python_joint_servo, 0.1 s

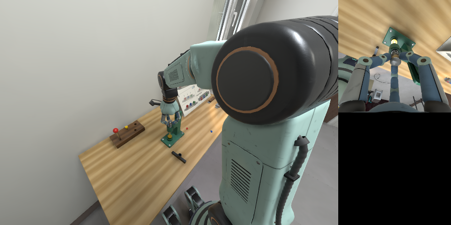R joints 12 2 108 1 57 67, 398 -88 183, 1 -3 -100, 19 -98 3, 24, tips 0 -18 146, 19 11 147, -18 10 147. Torso joints 143. Base. Head -35 42. Camera 52 162 640, 60 -43 -67, -58 -82 0
arm.servo_j([0.209, 0.041, 1.886, 0.021, 1.001, 1.161])
arm.gripper.move(0.024)
arm.move_thumb(0.000, -0.018, 0.146)
arm.move_index(0.019, 0.011, 0.147)
arm.move_middle(-0.018, 0.010, 0.147)
torso.move(0.143)
base.move(0.000, 0.000, 0.000)
head.move(-0.618, 0.740)

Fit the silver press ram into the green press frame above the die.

arm.gripper.move(0.039)
arm.move_thumb(0.000, -0.029, 0.146)
arm.move_index(0.027, 0.016, 0.147)
arm.move_middle(-0.026, 0.015, 0.147)
head.move(-0.616, 0.740)
